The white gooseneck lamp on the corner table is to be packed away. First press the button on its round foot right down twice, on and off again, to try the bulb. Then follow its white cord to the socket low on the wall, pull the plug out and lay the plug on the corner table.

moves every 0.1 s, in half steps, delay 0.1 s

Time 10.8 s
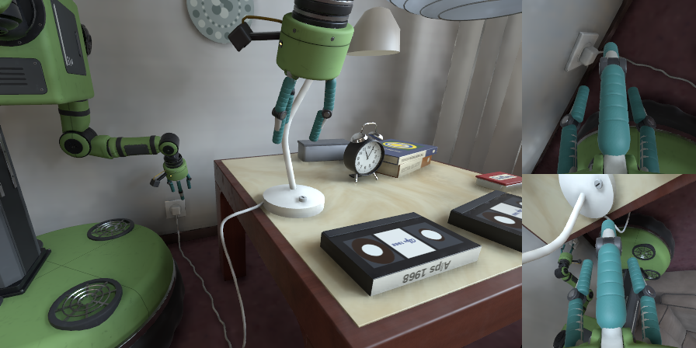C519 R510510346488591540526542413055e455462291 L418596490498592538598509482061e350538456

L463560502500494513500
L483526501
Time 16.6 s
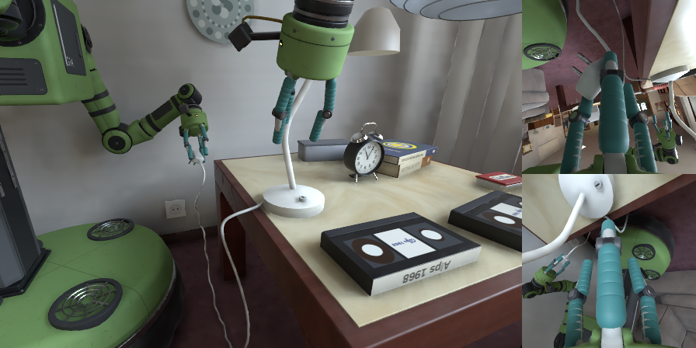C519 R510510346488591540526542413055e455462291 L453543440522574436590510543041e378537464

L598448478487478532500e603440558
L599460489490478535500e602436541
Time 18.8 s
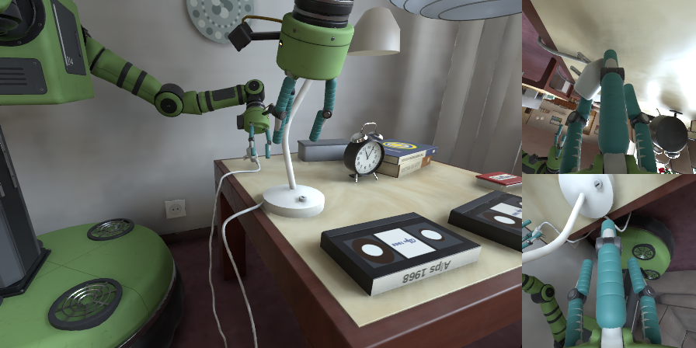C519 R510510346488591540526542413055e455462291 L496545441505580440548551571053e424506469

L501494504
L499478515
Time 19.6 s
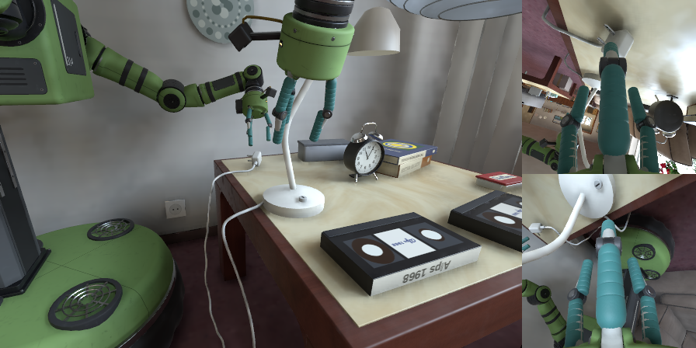C519 R511510346488591540526542413055e455462291 L494531448505579439551551569061e424503473

L465408503486522487500e487482544
L475436500491516490500e490484535
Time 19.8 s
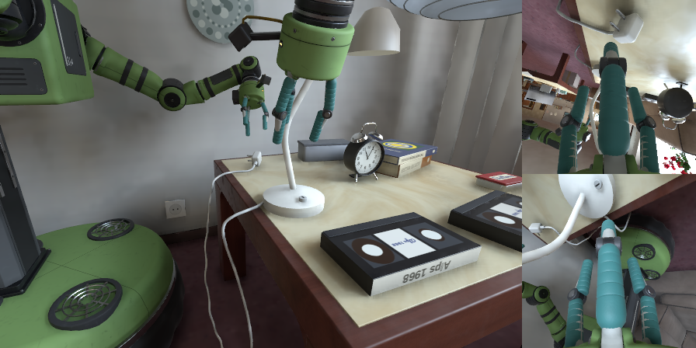C519 R510510346488591540526542413055e455462291 L491522449504576435557551564061e423502476

hold
hold
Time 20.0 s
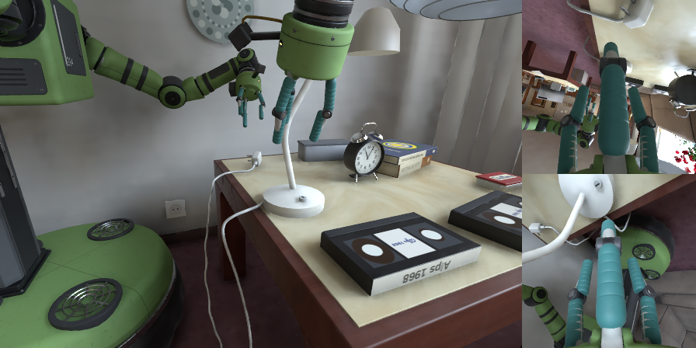C519 R510510346488591540526542413055e455462291 L489517449503574433562551560061e422500480

hold
L500500500
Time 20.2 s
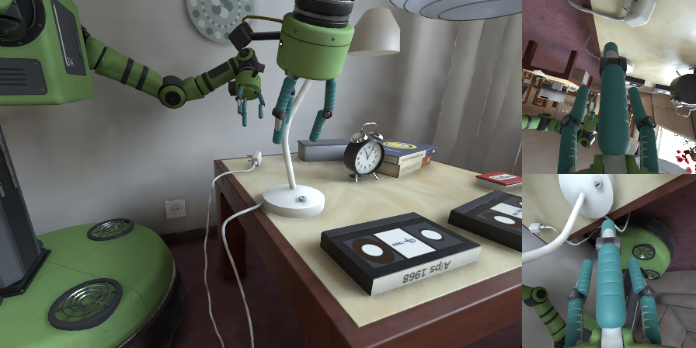C519 R510510346488591540526542413055e455462291 L489517449503574433562551559061e422500480

hold
hold
hold
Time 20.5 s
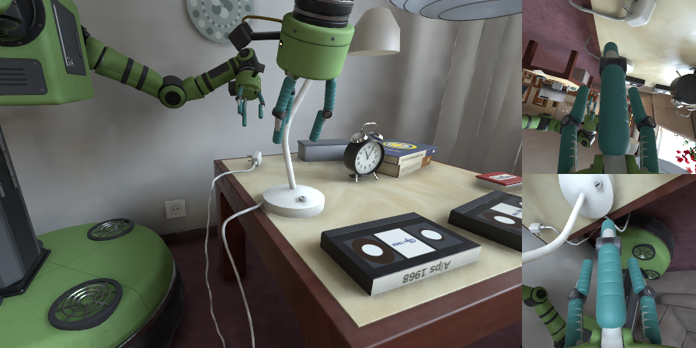C519 R510510346488591540526542413055e455462291 L489517449503574433562552559061e422500480

hold
hold
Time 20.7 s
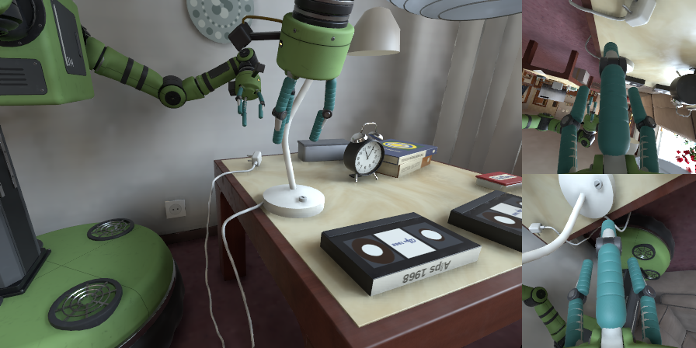C519 R510510346488591540526542413055e455462291 L489517449503574433562552559061e422500480

hold
hold
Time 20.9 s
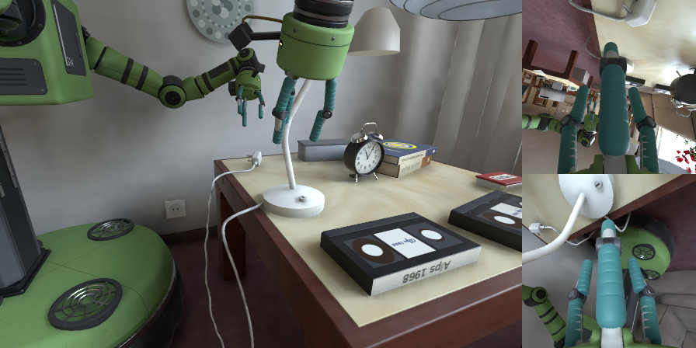C519 R510510346488591540526542413055e455462291 L489517449503574433562552559061e422500480

hold
hold
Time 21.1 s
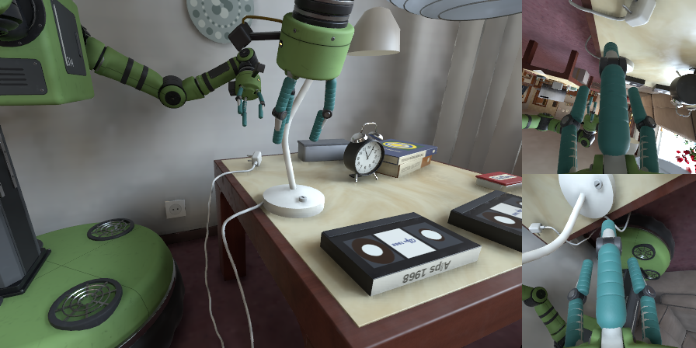C519 R510510346488591540526542413055e455462291 L489517449503574433562552559061e422500480

hold
hold
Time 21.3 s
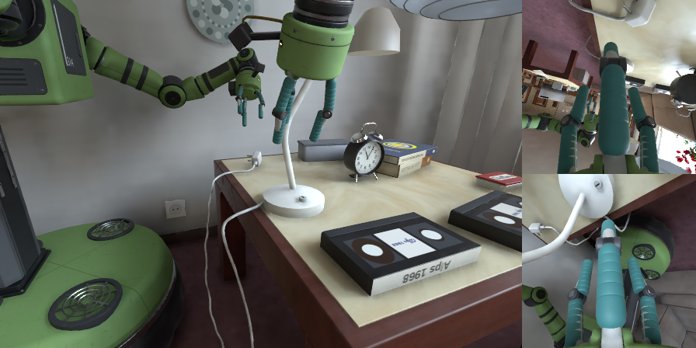C519 R510510346488591540526542413055e455462291 L489517449503574433562552559061e422500480

hold
hold
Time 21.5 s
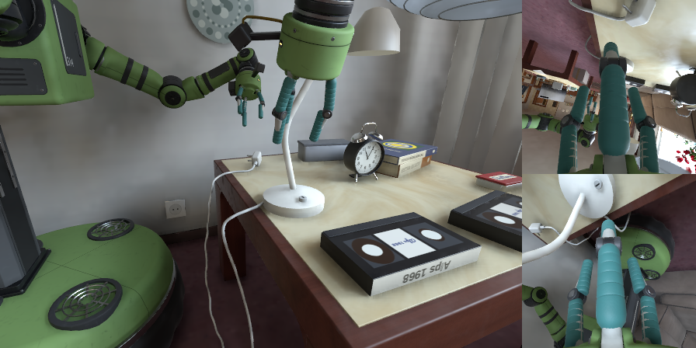C519 R510510346488591540526542413055e455462291 L489517449503574433562552559061e422500480

done
